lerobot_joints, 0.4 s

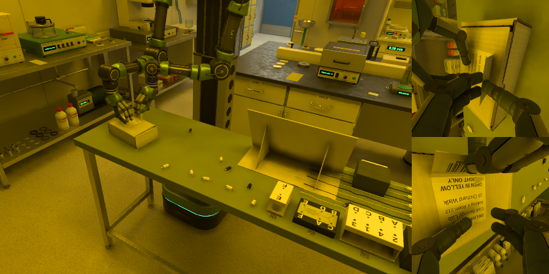R joints -1 9 87 -1 -96 -83, 528 -123 949, 6 63 -77, 7 77 64, 27, tips 0 -21 145, 12 23 147, -12 23 146. L joints -51 5 93 -4 -93 45, 448 -115 965, 71 -8 -70, -69 8 -72, 0, tips 0 10 144, 12 -3 146, -12 -3 146. Torso joints 793. Base. Camera 1369 829 1608, -74 -43 -52, -52 85 4
{"right_j1.pos": -1.4, "right_j2.pos": 8.7, "right_j3.pos": 86.9, "right_j4.pos": -0.5, "right_j5.pos": -95.6, "right_j6.pos": -83.3, "right_grip.pos": 21, "right_thumb_x.pos": 0.0, "right_thumb_y.pos": -20.9, "right_thumb_z.pos": 144.7, "right_index_x.pos": 11.5, "right_index_y.pos": 23.4, "right_index_z.pos": 147.1, "right_middle_x.pos": -11.5, "right_middle_y.pos": 22.6, "right_middle_z.pos": 146.2, "left_j1.pos": -51.4, "left_j2.pos": 4.7, "left_j3.pos": 92.8, "left_j4.pos": -4.0, "left_j5.pos": -93.3, "left_j6.pos": 44.6, "left_grip.pos": 0, "left_thumb_x.pos": 0.0, "left_thumb_y.pos": 9.5, "left_thumb_z.pos": 144.2, "left_index_x.pos": 11.5, "left_index_y.pos": -3.0, "left_index_z.pos": 146.0, "left_middle_x.pos": -11.5, "left_middle_y.pos": -3.5, "left_middle_z.pos": 146.0, "t1.pos": 793.5, "forward.pos": 0.0, "left.pos": 0.0, "turn_left.pos": 0.0}

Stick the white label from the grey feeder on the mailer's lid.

{"right_j1.pos": -1.5, "right_j2.pos": 8.6, "right_j3.pos": 85.9, "right_j4.pos": -0.2, "right_j5.pos": -94.5, "right_j6.pos": -83.2, "right_grip.pos": 37, "right_thumb_x.pos": 0.0, "right_thumb_y.pos": -41.7, "right_thumb_z.pos": 147.8, "right_index_x.pos": 11.5, "right_index_y.pos": 23.3, "right_index_z.pos": 147.2, "right_middle_x.pos": -11.5, "right_middle_y.pos": 23.0, "right_middle_z.pos": 146.3, "left_j1.pos": -52.0, "left_j2.pos": 4.1, "left_j3.pos": 91.6, "left_j4.pos": -4.1, "left_j5.pos": -91.4, "left_j6.pos": 45.3, "left_grip.pos": 0, "left_thumb_x.pos": 0.0, "left_thumb_y.pos": -4.6, "left_thumb_z.pos": 137.2, "left_index_x.pos": 11.5, "left_index_y.pos": 7.4, "left_index_z.pos": 140.7, "left_middle_x.pos": -11.5, "left_middle_y.pos": 7.0, "left_middle_z.pos": 140.6, "t1.pos": 793.2, "forward.pos": 0.0, "left.pos": 0.0, "turn_left.pos": 0.0}
